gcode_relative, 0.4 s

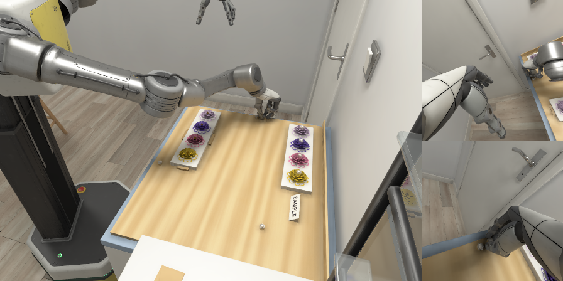R 830 1 28, 0 0 -100, 93 36 0, 7, tips 16 38 134, 26 60 136, 7 63 135, -11 43 69. L 643 191 336, 0 0 -100, -100 0 0, 104, tips 9 10 133, 25 -112 135, 6 -113 135, -11 -113 131. Base. Camera 524 -952 702, 8 77 -64, 100 -9 1

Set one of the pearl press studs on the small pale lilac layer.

T1 G91 G1 X-2.4 Y0.0 Z13.9 A0.0 B0.0 C-0.2 S0.0
T1 M100 (ring) 0.0 0.0 -1.2
